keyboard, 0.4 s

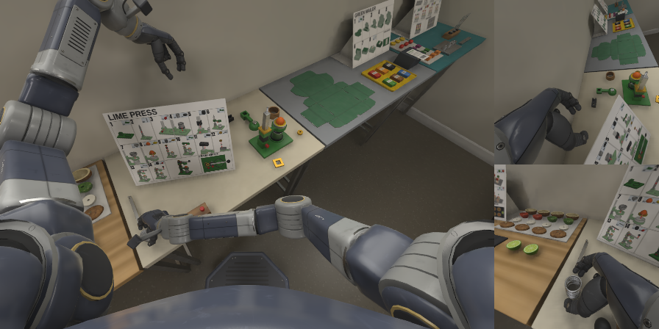R -348 667 129, -47 82 -34, -58 0 81, 53, tips 15 13 124, 24 80 125, 7 81 125, -10 41 66, -22 39 60. L -228 334 559, 19 97 -15, -36 -8 -93, 42, tips 15 -19 124, 24 -75 125, 6 -75 125, -10 -41 66, -22 -39 60. Base. Head 0 58. Camera 700, 0 85 53, 100 0 0

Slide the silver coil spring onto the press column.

R> x10 thumb 0 5 0 index 0 -5 0 middle 0 -6 0 L> x1
